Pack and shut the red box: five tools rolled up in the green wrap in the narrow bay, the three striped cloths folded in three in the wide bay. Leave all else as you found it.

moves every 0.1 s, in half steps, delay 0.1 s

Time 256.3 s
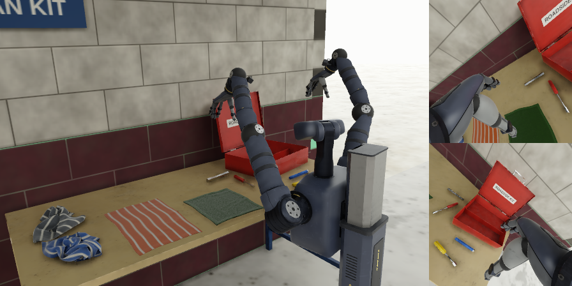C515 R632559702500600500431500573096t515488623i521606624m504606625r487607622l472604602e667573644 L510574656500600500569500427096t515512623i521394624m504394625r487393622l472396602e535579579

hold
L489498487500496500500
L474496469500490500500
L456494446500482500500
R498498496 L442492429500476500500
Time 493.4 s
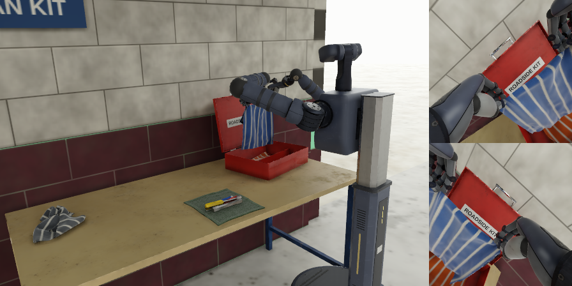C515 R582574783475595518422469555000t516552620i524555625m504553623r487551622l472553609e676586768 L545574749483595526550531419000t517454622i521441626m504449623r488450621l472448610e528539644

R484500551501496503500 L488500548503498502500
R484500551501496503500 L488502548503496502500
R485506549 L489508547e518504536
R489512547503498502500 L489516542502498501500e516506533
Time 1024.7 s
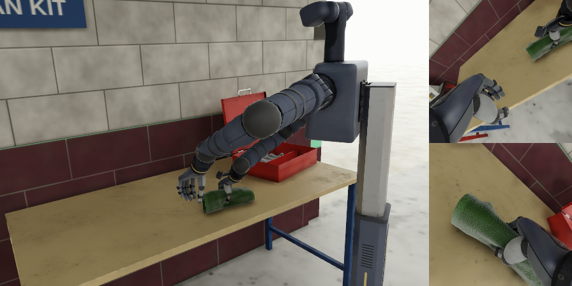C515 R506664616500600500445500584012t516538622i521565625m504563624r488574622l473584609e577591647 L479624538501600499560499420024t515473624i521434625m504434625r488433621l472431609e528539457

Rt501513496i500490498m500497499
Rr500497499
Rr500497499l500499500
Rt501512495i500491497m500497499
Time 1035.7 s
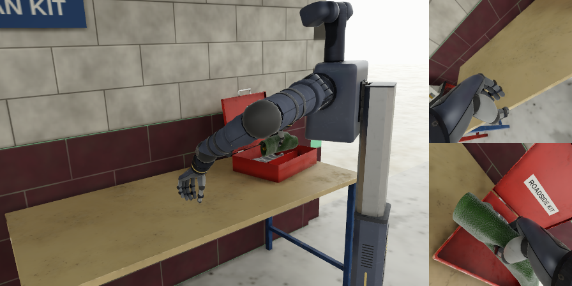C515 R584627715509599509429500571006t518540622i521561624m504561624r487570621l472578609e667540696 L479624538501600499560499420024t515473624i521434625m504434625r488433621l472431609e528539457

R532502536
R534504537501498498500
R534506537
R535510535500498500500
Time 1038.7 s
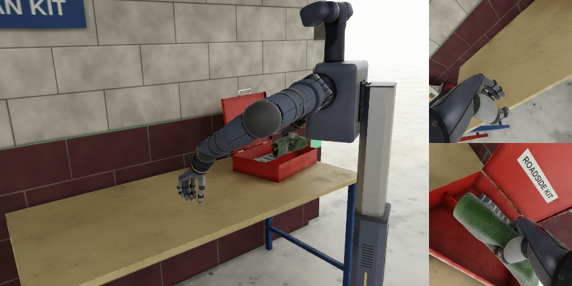C515 R601634734510599509425501567006t518540622i521561624m504561624r487570621l472578609e673534693 L479624538501600499560499420024t515473624i521434625m504434625r488433621l472431609e528539457

R503510495498492496500
R500510496498492496500
R500510496499492497500
R500512496499492497500
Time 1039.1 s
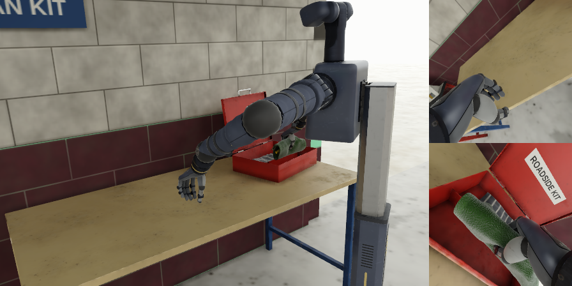C515 R602638733511599508421504562006t518540622i521561624m504561624r487569621l472578609e672535694 L479624538501600499560499420024t515473624i521434625m504434625r488433621l472431609e528539457

R502512497499492497500
R501514494497496498500
R502516497497498498500
R501518498497500498500
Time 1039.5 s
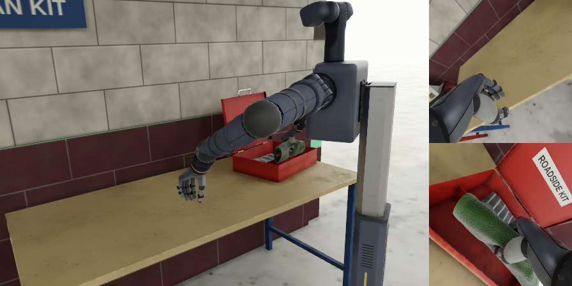C515 R602641732513599507419506558006t518540622i521561624m504561624r487569621l472578609e671537695 L479624538501600499560499420024t515473624i521434625m504434625r488433621l472431609e528539457

R499518497497500498500
R499518497498500496500
R501518498498500496500
R502520497497500498500
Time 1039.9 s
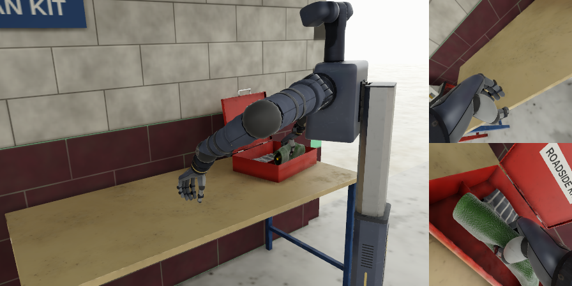C515 R602646732515599504419510557006t518540622i521561624m504561624r487569621l472578609e669540696 L479624538501600499560499420024t515473624i521434625m504434625r488433621l472431609e528539457

R502520497497500498500
R501520498498500496500
R498520499496500495500
R500520500
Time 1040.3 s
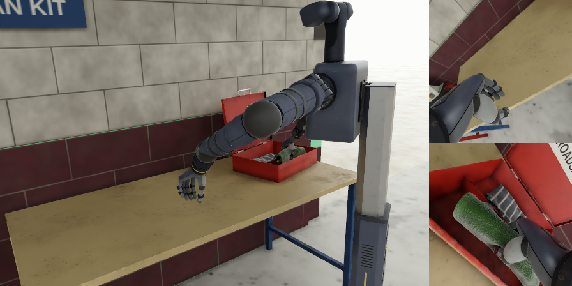C515 R603652731517599502419513557006t518540622i521561624m504561624r487569621l472578609e666543697 L479624538501600499560499420024t515473624i521434625m504434625r488433621l472431609e528539457

R501518498497500498500
R501518498497500498500e485508505
R499518497497500498500e483510506
R498516499497500498500e483508506
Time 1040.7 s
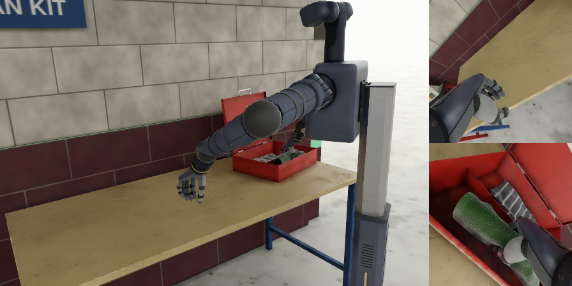C515 R603657731519598498419517557006t518540622i521561624m504561624r487569621l472578609e663546698 L479624538501600499560499420024t515473624i521434625m504434625r488433621l472431609e528540457

R501516498498502496500e486512503
R498510499
R504506498498500499500t499512496
hold
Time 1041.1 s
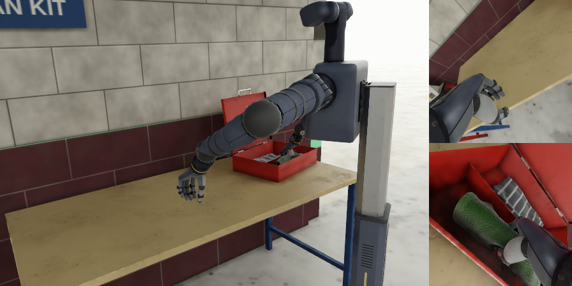C515 R603661731521598496420519557005t518540621i521561624m504560624r487569621l472578609e660549698 L479624538501600499560499420024t515473624i521434625m504434625r488433621l472431609e528539457

hold
hold
hold
hold
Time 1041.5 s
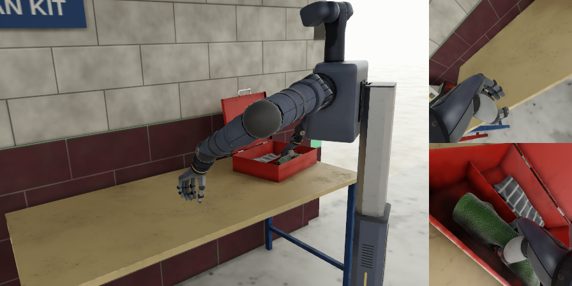C515 R603662731521598495420520557005t518540622i521561624m504560624r487569621l472578609e660549698 L479624538501600499560499420024t515473624i521434625m504434625r488433621l472431609e528539457

hold
R500498500
R499500502
R497500501499500502500
R500502500497502501500
